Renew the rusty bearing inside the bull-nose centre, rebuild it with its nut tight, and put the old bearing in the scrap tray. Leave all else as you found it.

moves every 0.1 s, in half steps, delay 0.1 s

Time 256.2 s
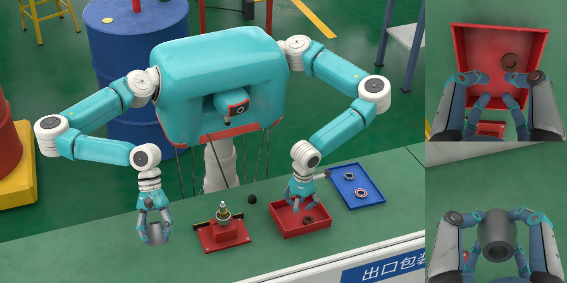C540 R454769479510581442426545550051t500470622i532500622m500535623r468500623e382727537 L560807542499600501591501460031t500524620i521500620m500480619r479500620e616730582

Ri455504470r545504470 L566486562i506500501
Ri455504470r545504470 L574496570
Ri455504470r545504470 L574498572t500501500m500499500
Ri455504470r545504470 L574498572500500498500r499500500
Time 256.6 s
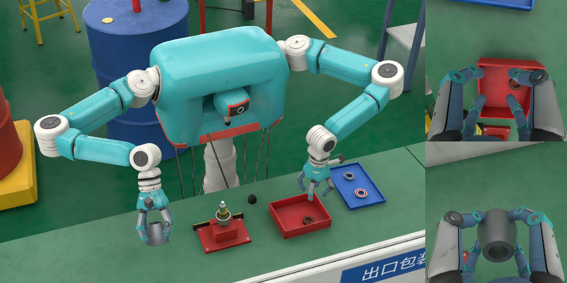C540 R454769480510581443426545550051t500470622i532500622m500534623r468500623e382727537 L574803554499600500591501460052t500533623i533500623m500467624r468500623e629725595

Ri455504470r545504470 L576498571
Ri455504470r545504470 L576498571
Ri455504470r545504470 L574498572e529472597
Ri455504470r545504470 L572500570
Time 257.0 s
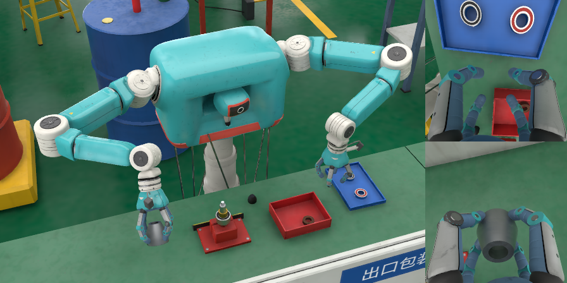C540 R454769480510581443426545550051t500470622i532500622m500534623r468500623e382727537 L591803569499600500591501460053t500533623i533500623m500467623r467500623e639722616

Ri455504470r545504470 L569504565498500498500
Ri455504470r545504470 L559516557
Ri455504470r545504470 L542532540
Ri455504470r545504470 L523540524
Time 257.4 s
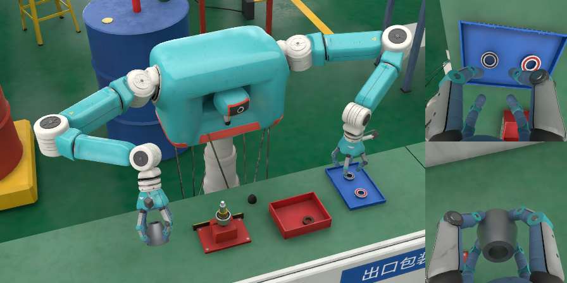C540 R454769480510581442426545550051t500470622i532500622m500534623r468500623e382727537 L606805583500600500592500460053t500533623i533500623m500467623r467500623e643717635

Ri455504470r545504470 L512538511
Ri455504470r545504470 L503526505
Ri455504470r545504470 L500510502
Ri455504470r545504470
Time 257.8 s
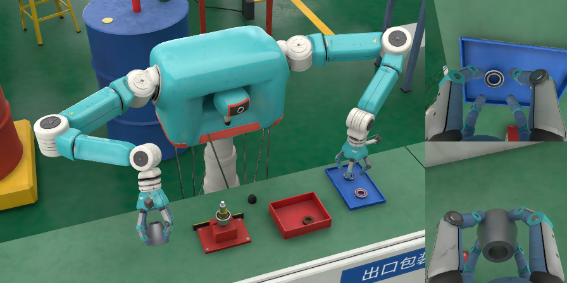C540 R454769480510581443426545550051t500470622i532500622m500534623r468500623e382727537 L609813586500600500591500460053t500533623i533500623m500467623r467500623e643721637

Ri455504470r545504470
Ri455504470r545504469
Ri455504470r545504469 L499502504t500495500i495500500m500506500r505500500
Ri455504470r545504469 L497514505
Ri455504470r545504470 L494524507i495500500r505500500
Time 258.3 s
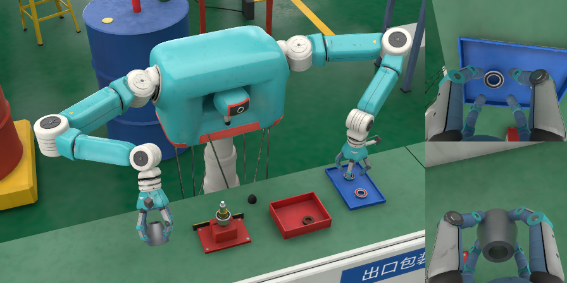C540 R454769480510581442426545550051t500470622i532500622m500534623r468500623e382727537 L609814586500600500591500460052t500533623i533500623m500468623r467500623e643721636

Ri455504470r545505470 L497526505t500495500i495500500m500506500r505500500
Ri455504470r545505469 L499520504t500495500i495500500m500506500r505500500
Ri455505470r545505469 L500508502500502500500i495500500m500506500r505500500
Ri455505470r545505469 Lt500495500i495500500m500506500r505500500
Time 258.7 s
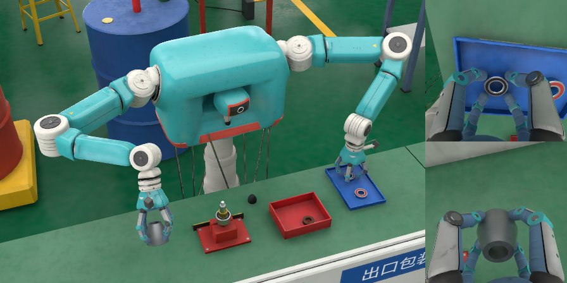C540 R454769480510581442426545550051t500470622i532500622m500534623r468500623e382727537 L609820587500600500591500460038t500526623i527500623m500475624r473500623e643724635

Ri455505470r545505469 L500496500500502500500t500498500i495500500m500501499r505500500
Ri455505470r545505469 L500496502500502500500t500499500i499500500m500503499r501500500
Ri455505470r545505469 L500498502500502500500t500488495i483500492m500520491r518500492
Ri455505470r545505469 L500498502500502500500t500475486i466500478m500536477r534500478
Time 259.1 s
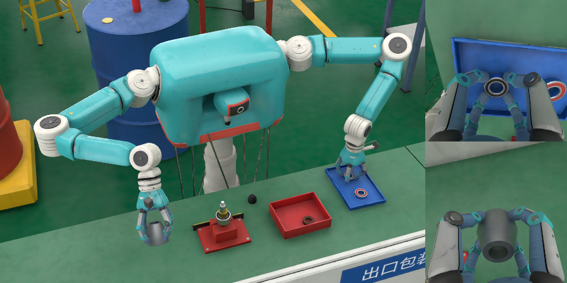C540 R454769480510581442426545550051t500470622i532500622m500534623r468500623e382727537 L609820586500600500591500458035t500524624i524500624m500476624r476500624e643724635

Ri455505470r545505470 Lt500467477i457500464m500544462r544500463
Ri455505470r545505470 Lr542500464
Ri455505470r545505470 Li459500466m500543463r542500465
Ri455505470r545505470
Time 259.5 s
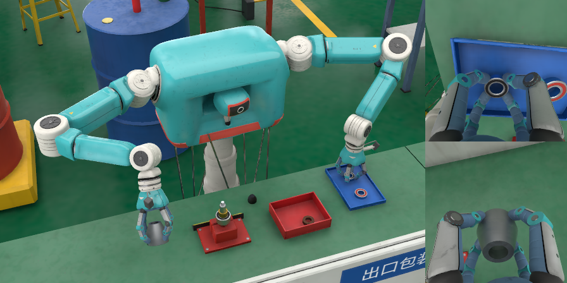C540 R454769480510581442426545550051t500470622i532500622m500534623r468500623e382727537 L609820586500600500590500457030t500522622i521500622m500479623r478500622e643724634

Ri455505470r545505470 L500488502t500469479
Ri455505470r545505470 L500470502
Ri455505470r545505470 L500448502
Ri455505470r545505470 L496428499
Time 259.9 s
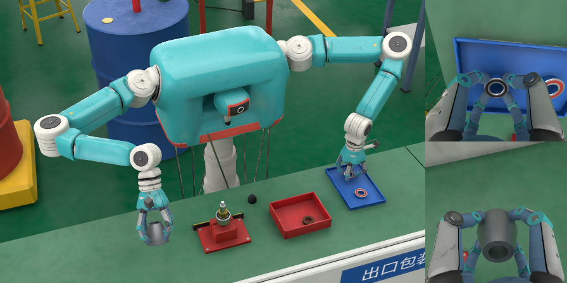C540 R454769480510581442426545550051t500470622i532500622m500534623r468500623e382727537 L609817586500600500590500457030t500522622i521500622m500479623r478500622e643723635

Ri455505470r545505470 L481424492e496462507
Ri455505470r545505470 L460436479e495476476
Ri455505470r545505470 L439450463e494492443
Rt500529486i455505470r545505470 L420462453
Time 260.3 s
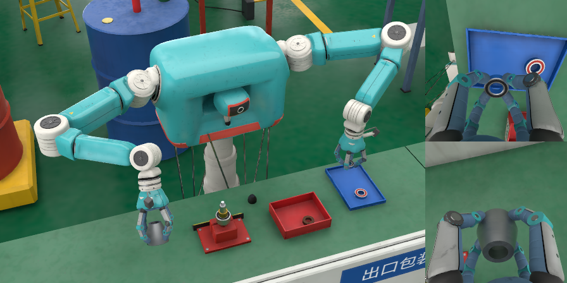C540 R454769480510581442426545550051t500470622i532500622m500534623r468500623e382727537 L604803584500600500590500457030t500522622i521500622m500479623r478500622e643716636

Ri455505470r545505470 L409468448
Ri455505470r545505470 L405470448
Ri455505470r545505470 L405468448
Ri455505470r545505470 L407470448e452498395
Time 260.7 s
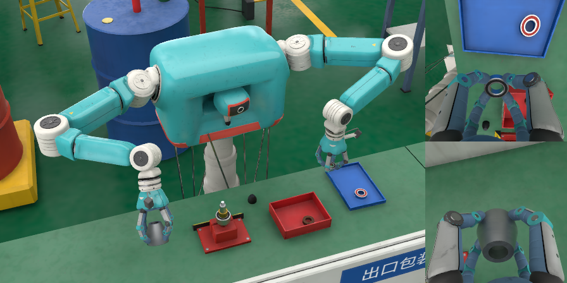C540 R454769480510581442426545550051t500469622i532500622m500534623r468500623e382727537 L585796573500600500590500457030t500522622i521500622m500479623r478500622e639718615

Ri455505470r545505470 L405470448500498502500e445494399
Ri455505470r545505470 L407468448e441494409
Ri455505470r545505470 L407468448
Ri455505470r545505470 L407470448
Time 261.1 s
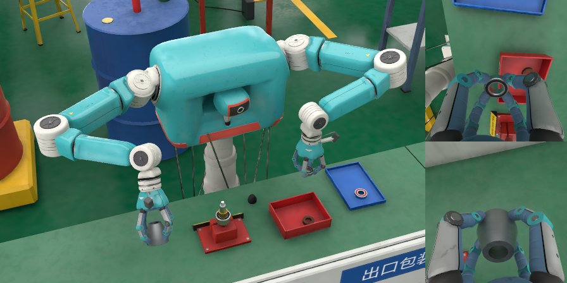C540 R454769479510581442426545550051t500469622i532500622m500534623r468500623e382727537 L565789561500600500591500458030t500522622i521500622m500479623r478500622e627717594

Ri455505470r545505470 L407468448
Ri455505470r545505470 L409468448
Ri455505470r545505470 L407468448
Ri455505470r545505470 L407470448498498500500
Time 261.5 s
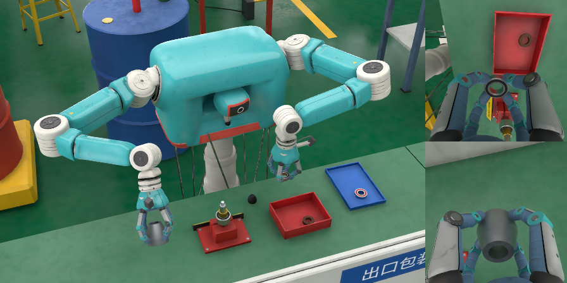C540 R454769480510581442426545550051t500469622i532500622m500534623r468500623e382727537 L544783550500600501591500458030t500522622i521500622m500479623r478500622e609716577

Ri455505470r545505470 L407470448
Ri455505470r545505470 L407472448
Ri455505470r545505470 L407478450500500502500
Ri455505470r545505470 L407484448
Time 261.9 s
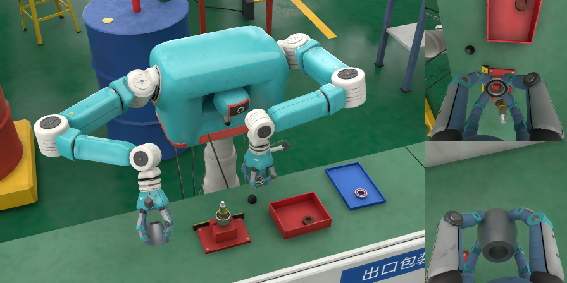C540 R454769480510581442426545550051t500469622i532500622m500534623r468500623e382727537 L523777538500600500591500459030t500522622i521500622m500479623r478500622e589714567

Ri455505470r545505470 L411490449
Ri455505470r545505469 L418500453
Ri455505470r545505469 L434510464
Ri455505470r545505469 L465518482498498500500
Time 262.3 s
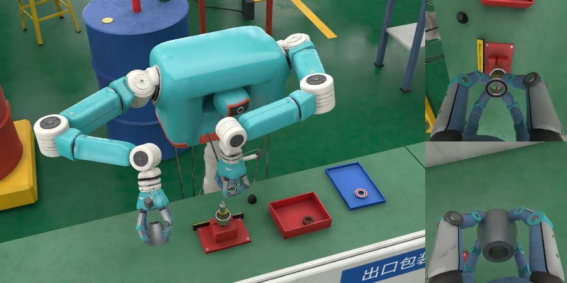C540 R454769480510581442426545550051t500469622i532500622m500534623r468500623e382727537 L503776527500600501591500459030t500522622i521500622m500479623r478500622e566716563

Ri455505470r545505470 L489520493
Ri455505470r545505469
Ri455505470r545505469
Ri455505470r545505469
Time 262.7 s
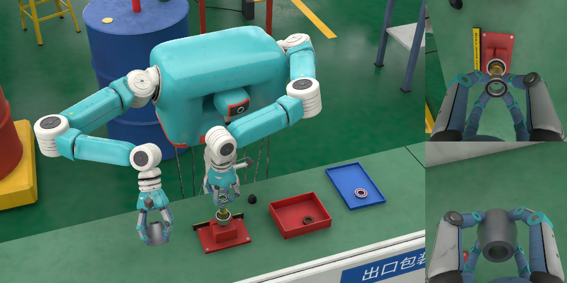C540 R454769480510581442426545550051t500469622i532500622m500534623r468500623e382727537 L499780524500600500591500460030t500522622i521500622m500479623r478500622e559719563

Ri455505470r545505469
Ri455505470r545505469
Ri455505470r545505469 L500498502
Ri455505470r545505469 L500510502
Ri455505470r545505469 L499522504
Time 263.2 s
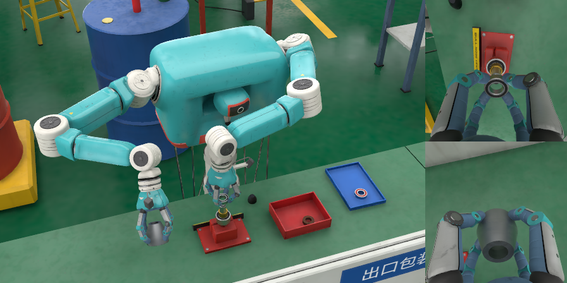C540 R454769480510581442426545550051t500469622i532500622m500534623r468500623e382727537 L499780524500600500591500460030t500522622i521500622m500479623r478500622e559719563

Ri455505470r545505469 L499530504
Ri455505470r545505469 L499532504
Ri455505470r545505469 L500528502
Ri455505470r545505469 L500522502
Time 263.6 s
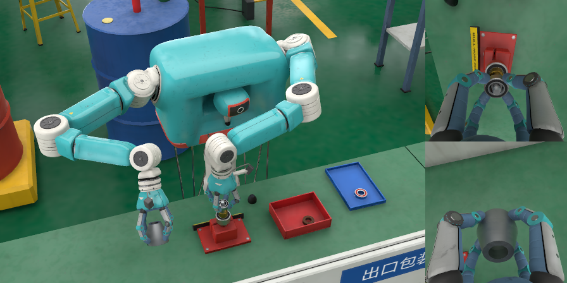C540 R454769480510581442426545550051t500469622i532500622m500534623r468500623e382727537 L498787524500600500591500460030t500522622i521500622m500479623r478500622e559722563

Ri455505469r545505469 L500524502
Ri455505469r545505469 L500532502
Ri455505470r545505469 L500540502
Ri455505470r545505469 L500542502
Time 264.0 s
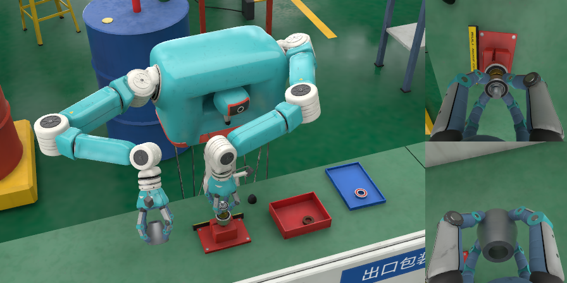C540 R454769480510581442426545550051t500469622i532500622m500534623r468500623e382727537 L498789524500600499592500460029t500522622i521500622m500479622r478500622e558724563

Ri455505470r545505469 L500534502
Ri455505470r545505469
Ri455505470r545506469
Ri455506470r545506469 L500522502
Ri455506470r545506469
Ri455506470r545506469 L500524502
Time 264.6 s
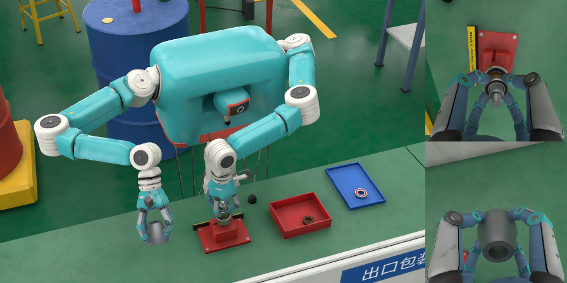C540 R454769480510581442426545550051t500469622i532500622m500534623r468500623e382727537 L498792524500600499592500460029t500522622i521500622m500479622r478500622e558726563

Ri455506470r545506469 L500526502
Ri455506470r545506469 L500528502
Ri455506470r545506470 L500530502
Ri455506470r545506470
Rt500528487i455506470r545506470
Ri455506470m500453468r545506469
Ri455506470r545506469
Ri455506470r545506469 L500528502t500474485i465500476m500537474r536500476
Ri455506470r545506469 L500516502t500489495i484500493m500517493r516500493
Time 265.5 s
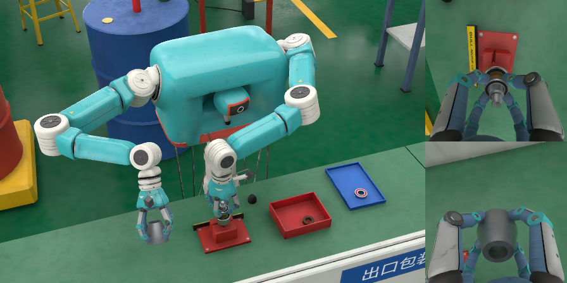C540 R454769480510581442426545550051t500469622i532500622m500534623r468500623e382727537 L498792524500600499592500460029t500522622i521500621m500479622r478500622e558726563

Ri455506470r545506469 L502502502502502498500t500501500i500500501m500500501r500500501
Ri455506470r545506469 L502500502t500502500i501500500m500499500r499500500
Ri455506470r545506469 L500498502500502500500t500503500i502500500m500498500r498500500
Ri455506470r545506469 L499484504500502500500t500503500i503500500m500497500r497500500
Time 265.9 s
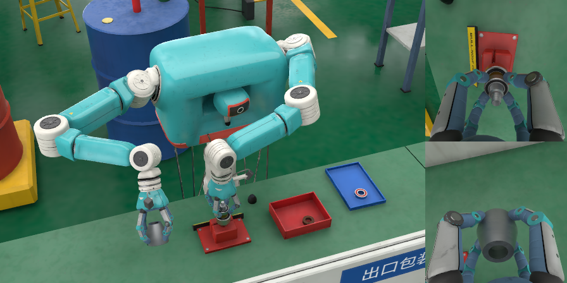C540 R454769480510581443426545550051t500469622i532500622m500534623r468500623e382727537 L498791524500600500591500459034t500525622i524500622m500477623r476500623e558725563

R501494504i455506470r545506469 L500464502t500509500i509500500m500490500r491500500
R511496515504500501500i455506470r545506469 L500438502t500508501m500490500r491500500
R526496529510500502500i455506470r545506469 L503422505t500505501i507500501m500492500r493500501
R547498548518500504500i455506470r545506470 L512430521
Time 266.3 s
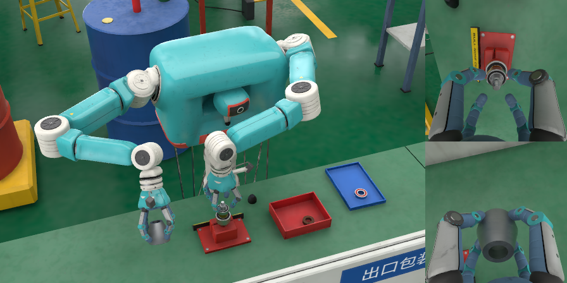C540 R456769481510583444426544551051t500469622i532500622m500534623r468500623e382727537 L498782524500600500591500458050t500533623i531500622m500469623r469500623e558721563

R563500564525500506500i455506470r545506469 L524450540500498500500m500499500r499500500
R572500572529500507500i455506470r545506469 L537478562
R575500575529500507500i455506470r545506469 L548500579500496500500
R577500577531500507500i455506470r545506469 L551524583500494500500
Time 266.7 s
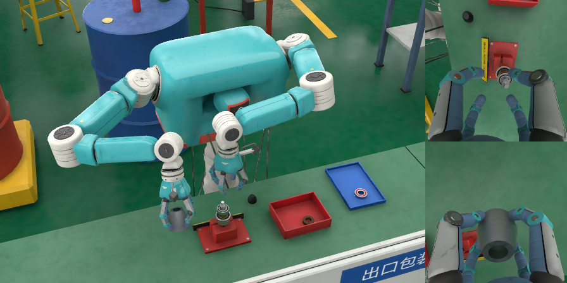C540 R470771495507592461425530558051t500469622i532500622m500534623r468500623e394730528 L505774534500600500591500459053t500533623i533500623m500467623r467500623e568713564

R577500577531500507500i455506470r545506469 L548540579502494500500
R575502577532500505500i455506470r545506469 L541558571502494500500
R573504576532500505500i455506470r545506469e585506478 L537572564500494500500
R568506571529500507500i455506470r545506469e580488483 L533578561500494500500
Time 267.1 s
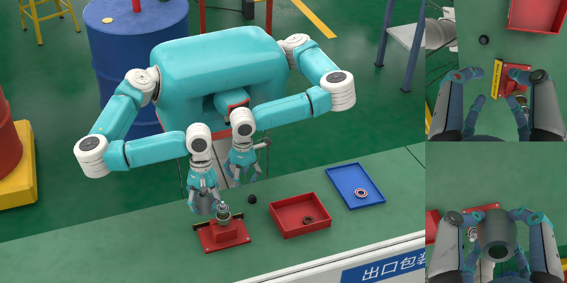C540 R487772512503599485424512563051t500469622i532500622m500534623r468500623e413732520 L515785550500600500593500464053t500533623i533500623m500467623r467500623e583715566

R562508561525500506500i455506470r545506469e568488489 L534580559500494500500
R538516539516500502500i455506470r545506469e544502496 L528580547
R516520518i455506470r545506469 L518576531500498498500
R503514507i455506470r545506469 L508562518
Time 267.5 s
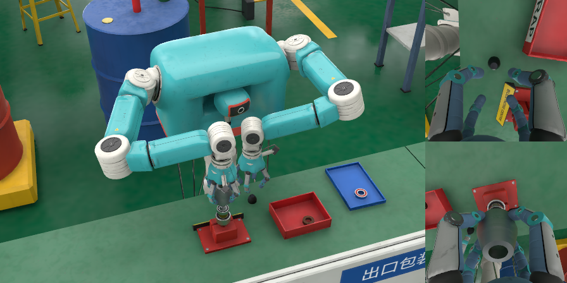C540 R499776523500600501423499564051t500469622i532500622m500534623r468500623e427731518 L522803561500600500594500467053t500533623i533500623m500467623r467500623e590724567

Ri455506470r545506469 L504542509
Ri455506470r545506469 L501522504
Ri455506470r545506469
R498496502i455506470r545506469
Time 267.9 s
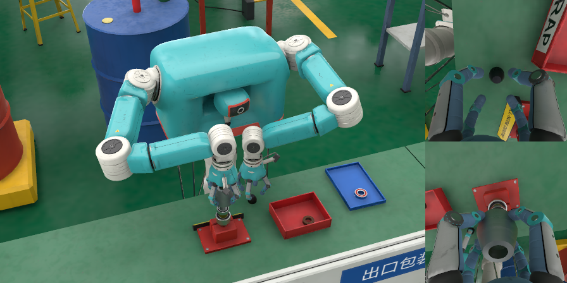C540 R499778523500600501423500564051t500469622i532500622m500534623r468500623e427733518 L523811562500600500595500468053t500533623i533500623m500467623r467500623e590731567

Ri455506470r545506469
Ri455506470r545506469
Ri455506470r545506469
R498500502i455506470r545506469 L500502502t500495500i494500500m500505500r504500500
R498512502i455506470r545506469 L500512502
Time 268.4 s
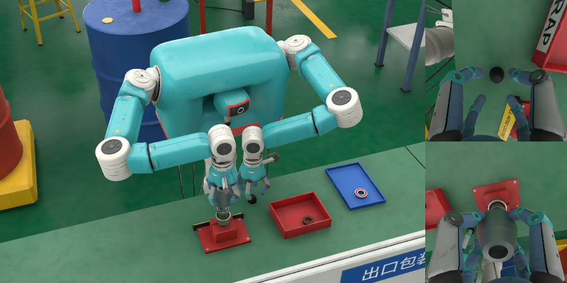C540 R499778523500600500423500564051t500469622i532500622m500534623r468500623e427733518 L523811562500600500595500468053t500533623i533500623m500467623r467500623e590731567

R497524503i455506470r545506469 L502524502t500495500m500505500r504500500
R499530504i455506470r545506469 L502532500t500495500i494500500m500505500r504500500
R500532502i455506470r545506469 L500534500t500495500i494500500m500505500r504500500
R500530502i455506470r545506469 L500526502t500495500i494500500m500505500r504500500
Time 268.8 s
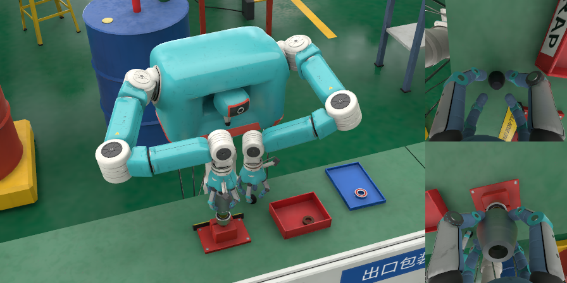C540 R499783523500600500423500564051t500469622i532500622m500534623r468500623e427736518 L523816562500600500595500468042t500527623i527500623m500472623r471500623e590735567

R499530504i455506470r545506469 L500516502t500495500i494500500m500505500r504500500
R499528504i455506470r545506469 Lt500495500i494500500m500505500r504500500
R500524502i455506470r545506469 L500500502500502500500t500495500i494500500m500505500r504500500
R500522502i455506470r545506469 Lt500495500i494500499m500505500r504500500
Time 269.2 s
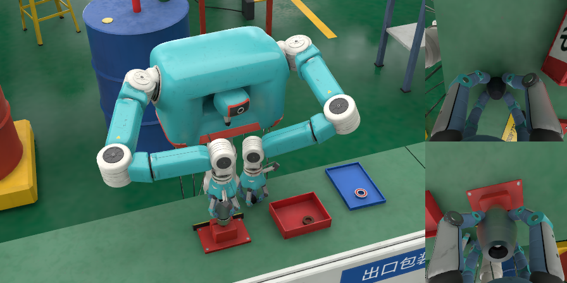C540 R499791523500600500423500564051t500469622i532500622m500534623r468500623e426740518 L523821562500600500595500467030t500521623i521500624m500477623r475500623e589738567

R499526504i455506470r545506469 L500498502500502500500t500499500i499500499m500501500r504500500
R499528504i455506470r545506470 Lt500500499r505500500
R499528504i455506470r545506470 L500498500500502500500t500487494i482500491m500518492r515500493
R499526504i455506470r545506469 Lt500475485i466500477m500533478r530500480
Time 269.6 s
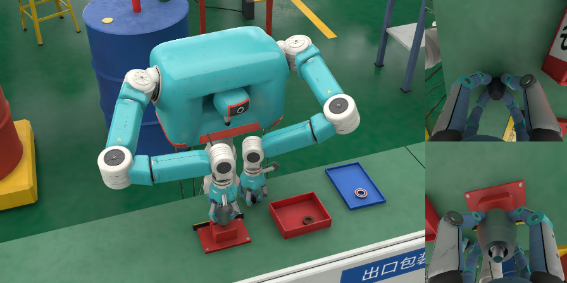C540 R499796523500600500424500564051t500469622i532500622m500534622r468500623e426743519 L523821562500600500594500466028t500520624i519500624m500479624r478500623e589738567

R497524503i455506470m500453469r545506469 Lt500474484i464500475m500535476r532500478
R497524503t500533482i455500471m500454471r545500470
Lt500476485i466500476
hold
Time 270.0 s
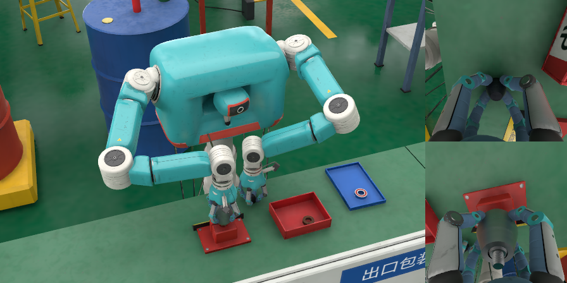C540 R499797523501600499423501564051t500470622i532500622m500535622r468500623e427743519 L523821562500600500594500466023t500517623i517500623m500481623r480500622e589738567

hold
hold
hold
L501496496
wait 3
R497512503t500519492i471500488m500470488r529500487
R497500503504502501500t500502500i497500500m500496500r503500500
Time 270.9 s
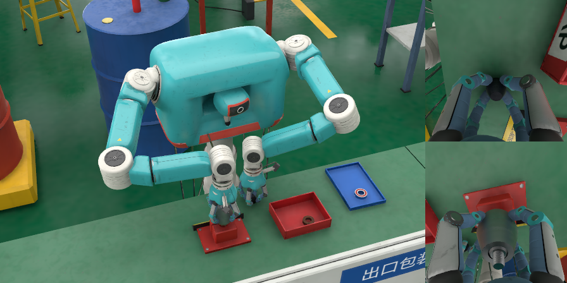C540 R499797523500600499423501564051t500470622i532500622m500535622r468500623e427743519 L523821562500600500594500466023t500517623i517500623m500481623r480500622e589738567

R497498503t500499500i501500500m500501500r499500500
R497496503502504500500t500498500i502500500m500502500r498500500 L498494502
R497482503t500497500i502500500m500503500r497500500 L498480502
R500462502t500493500i506500500m500506500r493500500 L500462502
